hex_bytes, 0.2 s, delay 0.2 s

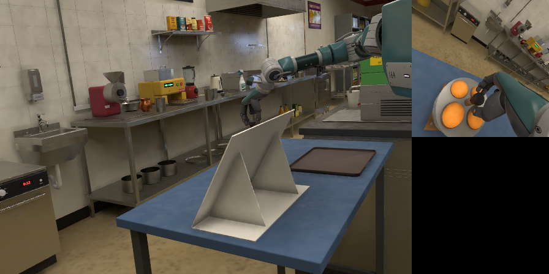R 162 243 1434, 3 100 0, -66 2 75, 34, tips 16 22 125, 24 71 126, 6 71 125, -10 40 66, -21 40 59. Base. Camera 440, -2 20 98, 100 9 0

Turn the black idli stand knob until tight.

800800800800800800C9B7F487280080179380180D7A680D800800800800800800800800800
